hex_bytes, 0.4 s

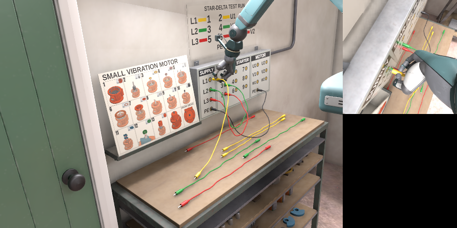R 178 301 1270, -72 69 -8, 56 64 52, 0, tips 18 36 106, 18 57 108, 6 45 62. Camera 1472, -3 33 94, 100 9 0

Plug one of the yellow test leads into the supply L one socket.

8358048298007E87EEFFF800800800800800800800800800
